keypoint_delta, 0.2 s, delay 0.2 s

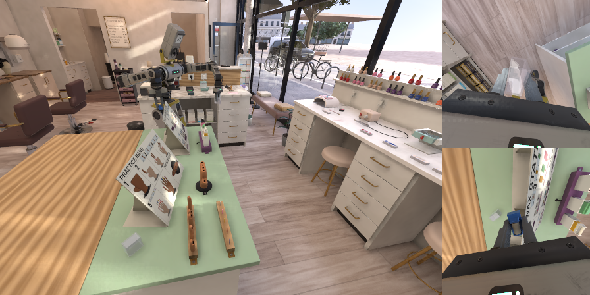R -401 395 1192, 0 100 0, 88 0 48, 23. L -25 515 1792, 0 100 0, -48 0 -88, 33. Base. Camera 696, 1 51 86, 100 -2 0

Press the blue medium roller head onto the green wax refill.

R628506523507499508494499491 L500500500516500529484500471 B500500500
